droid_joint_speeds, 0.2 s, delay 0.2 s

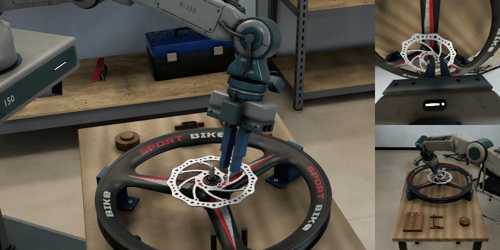R joints 9 70 6 38 -28 78 -76, 750 -163 129, -9 -36 -93, 97 -23 0, 12. Torso joints 554. Camera 1099 -1018 745, -39 77 -50, 90 42 -5

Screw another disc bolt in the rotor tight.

[0.15, -0.06, 0.06, 0.19, 0.25, -0.16, 0.38, 0.89, 0.000]
